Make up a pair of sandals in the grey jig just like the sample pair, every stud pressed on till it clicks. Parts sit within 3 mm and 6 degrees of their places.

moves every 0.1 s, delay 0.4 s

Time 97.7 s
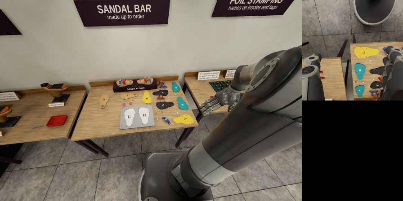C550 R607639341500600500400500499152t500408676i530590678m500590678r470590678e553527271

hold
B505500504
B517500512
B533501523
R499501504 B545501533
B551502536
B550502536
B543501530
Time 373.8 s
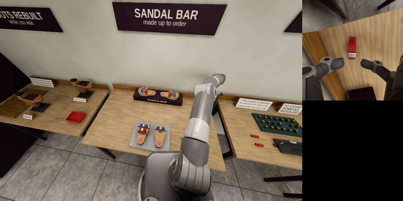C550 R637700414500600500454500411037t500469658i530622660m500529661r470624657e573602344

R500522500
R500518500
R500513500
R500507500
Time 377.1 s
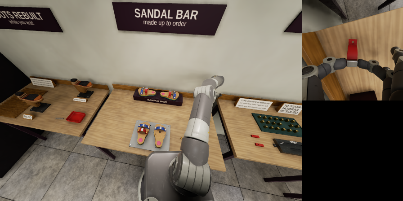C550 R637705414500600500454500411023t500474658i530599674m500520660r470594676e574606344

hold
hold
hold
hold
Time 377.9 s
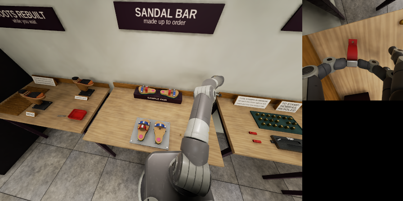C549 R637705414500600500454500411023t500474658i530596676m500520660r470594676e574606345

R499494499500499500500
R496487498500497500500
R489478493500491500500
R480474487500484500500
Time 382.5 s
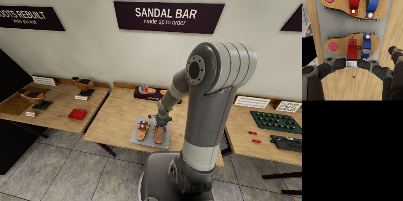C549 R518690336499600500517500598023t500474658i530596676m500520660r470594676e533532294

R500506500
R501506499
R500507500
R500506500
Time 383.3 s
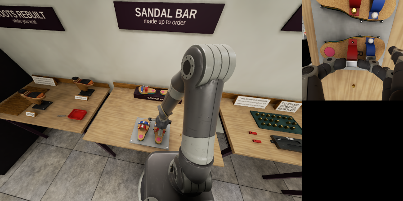C550 R517699336496600501517500599023t500474658i530596676m500520660r470594676e533537304

Rt500501500m500498499
Rt500499500m500501500
Rt500498500m500502500
Rt500496500m500503500
Rt500495500m500504500
hold
Rt500499500i500514493m500504500r500514493
Ri500517491r500517491
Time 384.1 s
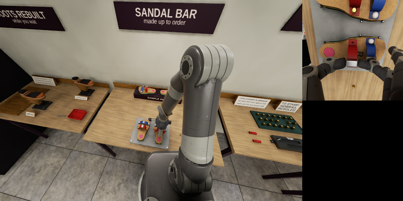C550 R517700336496600501517500599026t500473658i530596676m500522660r470594676e533538305

Ri500520488r500517490
R500499500i500514490r500516489
R500494500i500511491r500513490
R502489500t500505500i500508493m500496500r500511491
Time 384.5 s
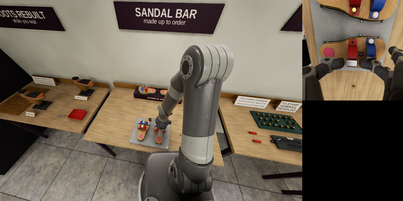C550 R517700336496600501517500599033t500469658i530598675m500526660r470597675e533538306

R510485502t500503499i500505496m500495498r500505496
R522483504t500510496i500497502m500485493r500498502
R537488504500500499500t500501500i500501499m500498499r500501499
R548495503t500508497i500497502m500487495r500497503
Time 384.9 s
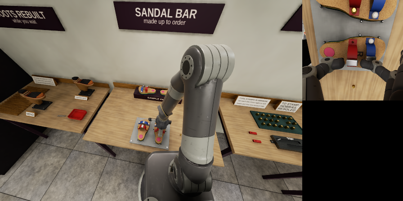C550 R517699336496600501517500599034t500470658i530619662m500527660r470619662e533537304

R552501501500501499500t500499502i500504497m500505504r500503497
R553505499499501498500t500503499i500500501m500496499r500499501
R552509494499501498500t500497502i500503498m500508504r500501498
R548514492500501498500r500505496
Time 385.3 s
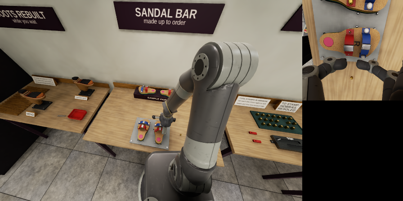C549 R527693338497600501517499599018t500476656i530621660m500517656r470622659e539533298

R542520490r500505496
R533523490500500498500
R520520494
R508514498
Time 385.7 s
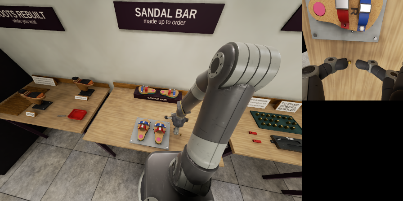C550 R550695337498600500518500598016t500478656i530623659m500517658r470620661e550535298

R502507500
hold
R500500500
hold
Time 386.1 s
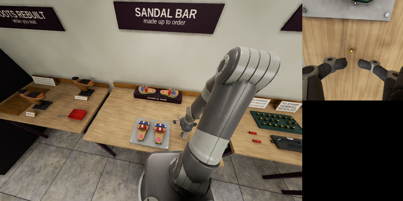C550 R564704333499600500518500598024t500475658i530625657m500522660r470624657e559540304

hold
hold
R499504500
R499509499
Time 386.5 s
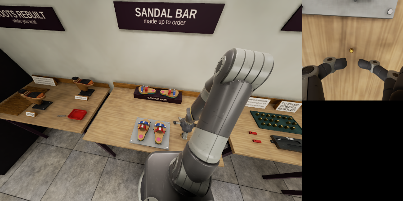C550 R565706333500600500518500598024t500475658i530625657m500522660r470625657e559541307

R500516499
R500521500
R500521500
R500519500
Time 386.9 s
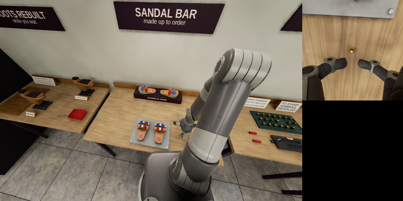C549 R565707333500600500518500598024t500475658i530625657m500522660r470625657e559542308

R500515499
R500510500
R500505500
hold
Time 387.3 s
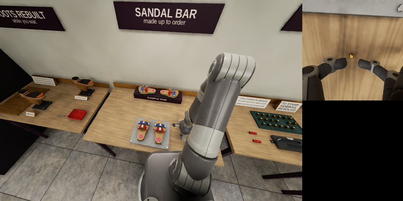C550 R565717333500600500518500598024t500475658i530625657m500522660r470625657e561550318

hold
Rt500505500m500496500
Rt500506500m500495500
Rm500495500
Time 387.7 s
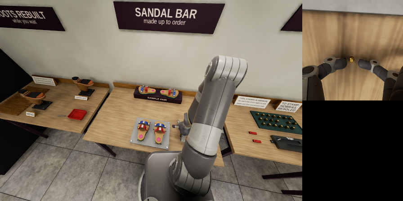C550 R565720332500600500518500598024t500475658i530625657m500522660r470625657e561552320

Rt500504500m500495500
Rt500503500m500495500
Rt500503500m500495500
Rt500503500m500495500
Rt500504500m500495500
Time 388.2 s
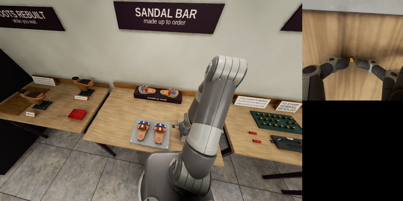C550 R565720332500600500518500598015t500480658i530625657m500518660r470625657e561552320

Rt500504500m500495500
Rt500501498i500499501m500497498r500499501
Rt500501498i500495504m500496497r500495504
Ri500493506r500493506
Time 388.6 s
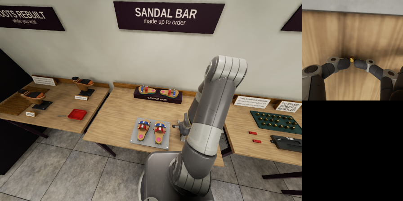C550 R565720332500600500518500598007t500483658i530625657m500513660r470625657e561552320

Rt500504498i500493506m500495497r500493506
Ri500492506m500495498r500492506
hold
R500499500
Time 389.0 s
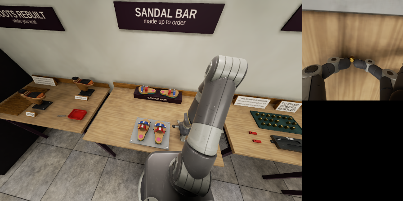C550 R565719332500600500518500598006t500483658i530623658m500512660r470623658e561552320

R500495500i500495503r500495503
R499490500i500494504r500495503
R498481501r500495503
R495473502i500496503r500496503
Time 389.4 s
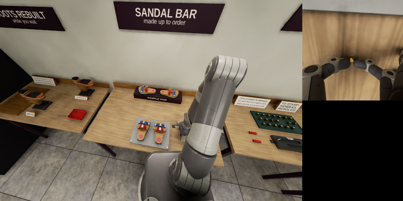C550 R565719332500600500518500598006t500483658i530614666m500512660r470614666e561552320

R484467503
R473465505
R464470506i500500499
R457477505i500501499r500501499e474485482
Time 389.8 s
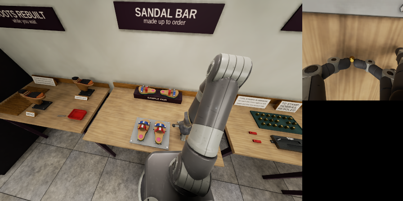C550 R564715333500600500518500598006t500483658i530608670m500512661r470608669e560548316

R453484504e475490488
R453490501t500503499i500499500r500501499
R457497498r500499500
R464503497
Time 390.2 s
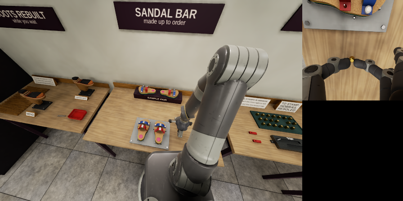C549 R554700335500600501518499598006t500483658i530606671m500512661r470606671e550537304

R479508497
R492510499500499501500
R499506500
R501502500
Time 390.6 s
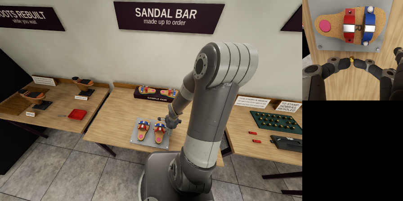C550 R534696335501600501518499598006t500483659i530605671m500512661r470606670e538534300

hold
hold
R498506500
R496512500
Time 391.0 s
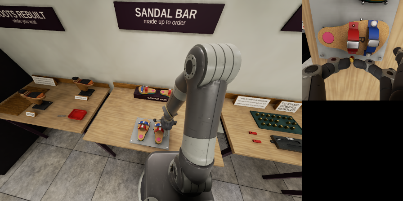C550 R528699334500600500517500599006t500483659i530605671m500512661r470605671e535536303

R497513501500501500500
R499511501
R500508499
R500507500
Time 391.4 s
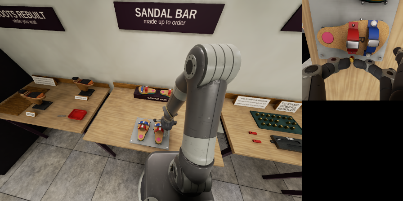C549 R527700335500600500517500599006t500483659i530605671m500512661r470605671e534537305

R500506500
R500506500
hold
hold
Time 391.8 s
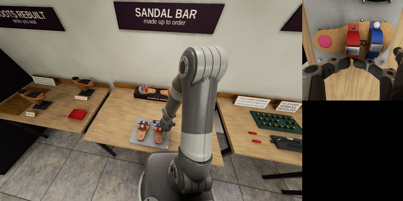C550 R527705335500600500518500598006t500483659i530605671m500512661r470605671e533540310

R500500500
hold
Rt500503498m500496498
Rt500501499m500499499
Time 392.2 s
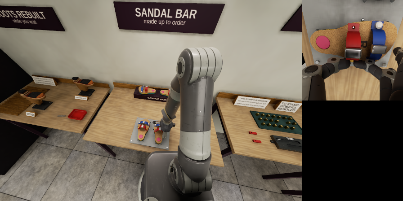C550 R527707335500600500518500598006t500483659i530605671m500512661r470605671e532542312

Rt500499500m500501500
Rt500497500m500502500
Rt500496500m500504500
Rt500497500i500508495m500505500r500508495
Rt500499500i500514491r500513492
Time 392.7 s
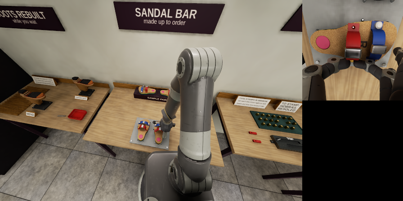C550 R527707335500600500518500598006t500483659i530605671m500512661r470605671e532542312

Ri500515490r500515490
R500499500t500501499i500512492r500511492
R500496499i500507494r500506495
R500494499r500504497
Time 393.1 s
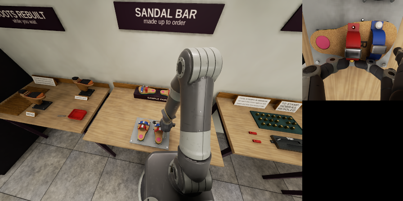C550 R527707335500600500518500598012t500480659i530606670m500515661r470607670e532542312

R500495499i500502498r500503497
Ri500505496
Ri500505496r500502498
Rt500504500m500495499
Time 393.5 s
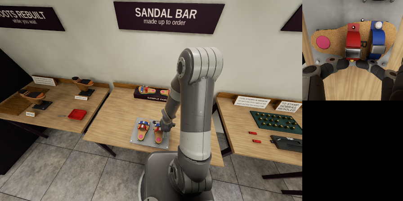C550 R527707334500600500518500598014t500480658i530623659m500517661r470622660e532541311

Rt500505500m500494499
Ri500501499
Rt500504500m500495500
Rt500504500m500495500
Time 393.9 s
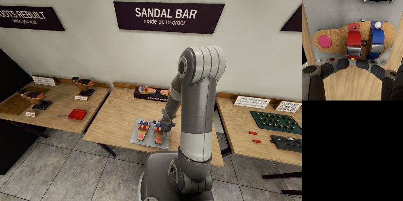C550 R527705334500600500518500598014t500480658i530624658m500517661r470622660e532541310

Rt500504500
R500501500t500504500m500497500
R500504500t500501500m500499500
R500508500t500501498i500500499m500496498r500501499
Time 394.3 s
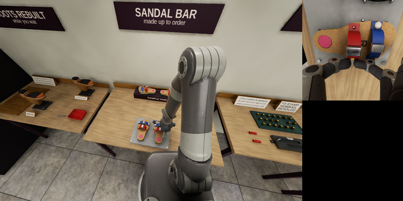C550 R527705334500600500518500598003t500485658i530623658m500511660r470622659e532541310

R500510500t500501499i500497502m500496498r500499501
R500514499t500502500i500496504m500496499r500496503
R500516499i500497503r500495504
R501518499i500498501r500495504
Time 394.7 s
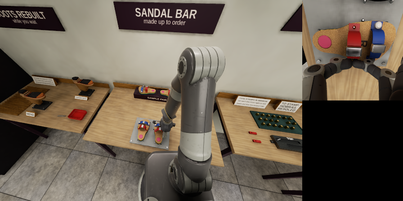C550 R527706334500600500518500598000t500488658i530623658m500509660r470622659e532541311

R501518499i500497502r500494504
hold
hold
R501513499r500495503
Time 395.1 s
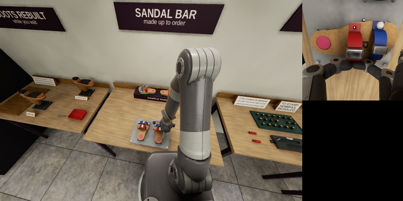C549 R526708335500600501518499598000t500489654i530617663m500508656r470618663e531543314

R501508500t500501503i500505496r500495503
R500502500t500499504m500499504r500499500
R500495500t500494504i500513490m500506504r500510493
R500488500t500487504i500511491m500515503r500514490
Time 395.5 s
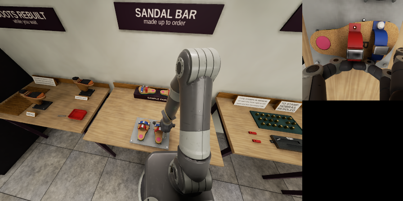C549 R526708335500600502518499598000t500489653i530610669m500509655r470612667e531543314

R502483501t500488503m500514502r500512491
R509481507t500491501i500505496r500508493
R519481514t500496500i500504497
R531487523i500505496
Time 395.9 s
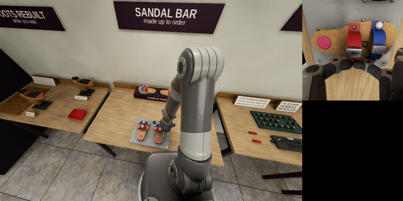C550 R527706334500600501518499598001t500486656i530615665m500511659r470614665e532541311

R541495527i500505495
R547500527i500504496
R549501523
R551500516i500505496
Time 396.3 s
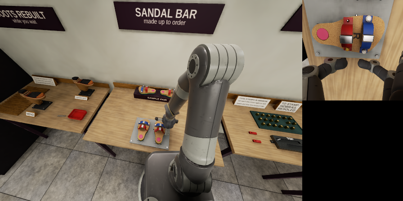C550 R532698339500600501518499598023t500476658i530620661m500522660r470624657e537537304

R553500510500500499500
R554500506
R554500505i500501499
R553500509
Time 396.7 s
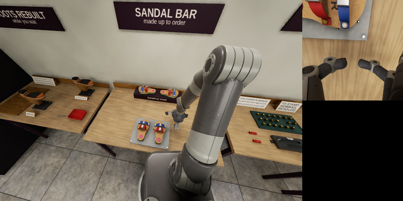C550 R553698349499600500518500598024t500475658i530620661m500523660r470625657e550539306

R552500513
R552500516
R551500517
R551500517
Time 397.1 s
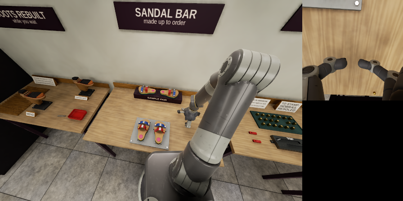C550 R577698353500600500518500598024t500475658i530625657m500523660r470625657e563542306

R551500518e527517502
R551500518
R551500518
R550502518
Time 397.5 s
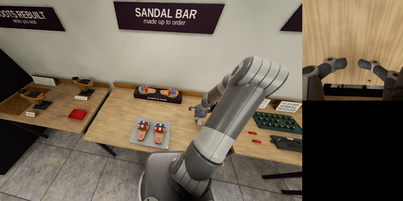C550 R600698359500600500518500598024t500475658i530625657m500523660r470625656e574547307

R549505517
R546511515
R538516513
R524516509
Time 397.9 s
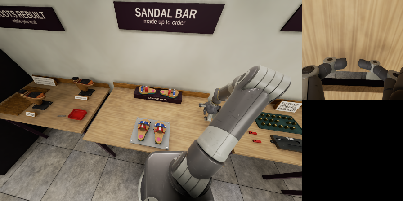C550 R623697367500600500518500598024t500475658i530625657m500523660r470625656e586556308

R511513505
R503507501
hold
R499500500
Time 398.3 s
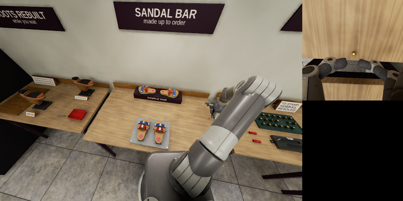C550 R641703373500600500518501598024t500475658i530625657m500523660r470625656e596569312

hold
hold
hold
R500504500
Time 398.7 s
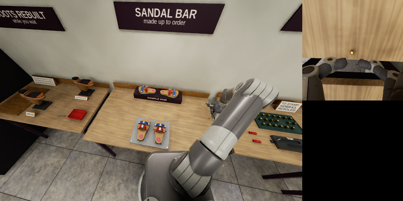C550 R643706374500600500518500598024t500475658i530625657m500523660r470625656e598572314

R500510500
R500517500
R500521500
R500521500
R500519500
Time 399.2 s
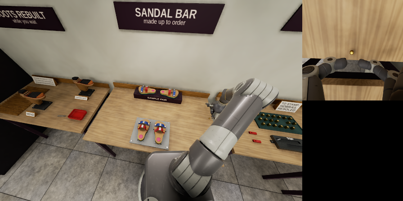C550 R643706374500600500518500598024t500475658i530625657m500523660r470625656e598573314

R500515499
R500511499
R500505500
hold
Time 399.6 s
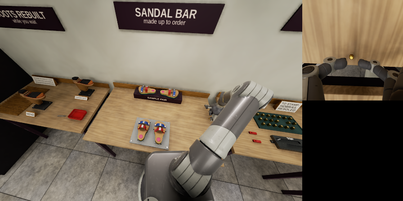C550 R643715374500600500518500598024t500475658i530625657m500523660r470625656e600578316

hold
Rt500505500m500495500
hold
Rm500495500
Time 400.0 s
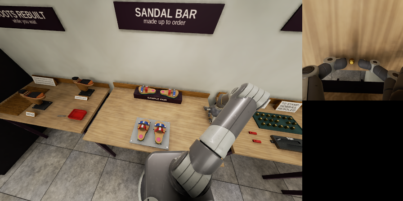C550 R643720374500600500518500598024t500475658i530625657m500523660r470625656e601581317

Rt500503500m500495500
Rt500503500m500495500
Rt500503500m500495500
Rt500504500m500495500
Rt500504500m500495500
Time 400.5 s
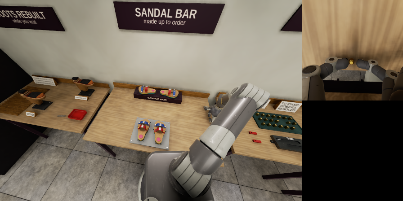C550 R643720374500600500518500598016t500479658i530625657m500518660r470625656e601581317

Rt500504500m500495500
Rt500500499i500499501m500497498r500499501
Rt500502498i500495504m500495497r500497503
Ri500493506r500495505
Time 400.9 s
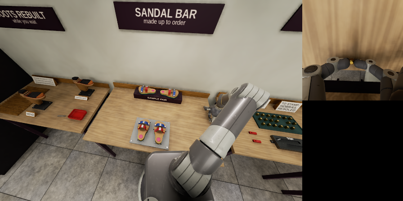C550 R643720374500600500518500598007t500482658i530625657m500513660r470625656e601581317

Rt500504498i500493506m500494497r500493506
Ri500492506r500492506
Ri500493505r500492506
Rr500492506
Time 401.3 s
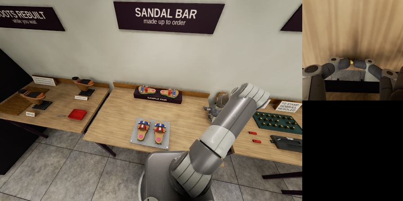C550 R643719374500600500518500598006t500483659i530624658m500512661r470624657e601581317

Ri500494504r500492505
R500497500i500494504r500493504
R500492500
R498483499
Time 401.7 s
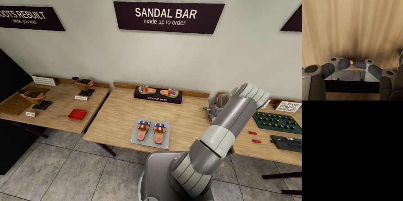C550 R643719374500600500518500598006t500483658i530614666m500512661r470615664e601581317

R494473498
R484467496i500498501r500499501
R471465493
R460468490
